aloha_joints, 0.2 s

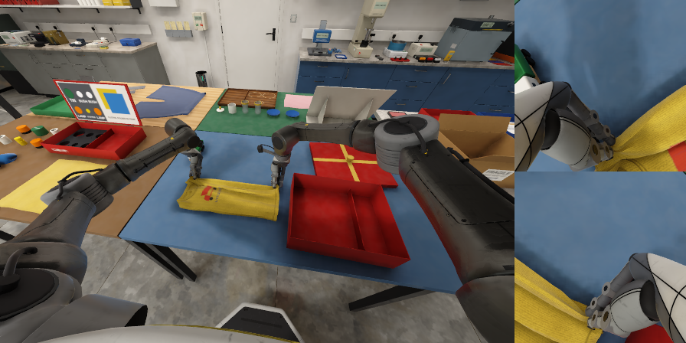R joints 85 24 -100 58 -80 63 -131, 632 9 35, -55 0 -83, 83 0 -55, 0, tips 17 44 135, 27 53 135, 5 54 136, -11 52 131. L joints 42 52 -40 89 63 -89 35, 630 378 36, -54 -1 -84, -84 -1 54, 0, tips 17 -41 135, 27 -53 135, 6 -54 134, -11 -51 132. Torso joints 747. Base. Head 9 46. Camera 137 14 627, 69 10 -72, 15 -99 0
[0.726, 0.912, -0.706, 1.547, 1.098, -1.558, 0.603, 0.00, 0.017, -0.041, 0.135, 0.027, -0.053, 0.135, 0.006, -0.054, 0.134, -0.011, -0.051, 0.132, 1.486, 0.414, -1.739, 1.012, -1.399, 1.102, -2.285, 0.00, 0.017, 0.044, 0.135, 0.027, 0.053, 0.135, 0.005, 0.054, 0.136, -0.011, 0.052, 0.131, 0.747, 0.000, 0.000, 0.000, 0.149, 0.799]

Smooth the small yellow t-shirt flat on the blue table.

[0.728, 0.902, -0.712, 1.530, 1.081, -1.540, 0.597, 0.00, 0.021, -0.074, 0.120, 0.020, -0.036, 0.127, 0.006, -0.047, 0.131, -0.011, -0.052, 0.132, 1.483, 0.412, -1.743, 1.007, -1.417, 1.079, -2.279, 0.00, 0.021, 0.078, 0.119, 0.020, 0.037, 0.128, 0.005, 0.044, 0.131, -0.011, 0.051, 0.131, 0.747, 0.000, 0.000, 0.000, 0.148, 0.799]
